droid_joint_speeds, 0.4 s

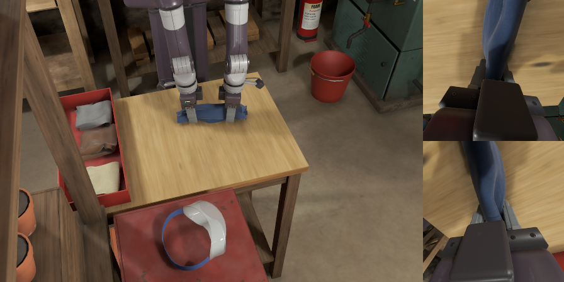R joints -15 71 5 90 23 13 -83, 463 -57 814, 1 10 -100, 97 -24 -1, 40. L joints -13 75 3 80 13 23 -103, 494 67 813, -3 -9 -100, -97 24 1, 34. Torso joints 812. Base. Camera 1555 -219 1874, -66 14 -74, 23 97 -3

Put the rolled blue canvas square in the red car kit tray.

[-0.01, 0.01, -0.01, 0.00, -0.03, 0.00, 0.04, 0.62, 0.00, -0.01, 0.01, 0.01, 0.03, -0.02, -0.04, 0.62, 0.000, 0.000, 0.000, 0.000]
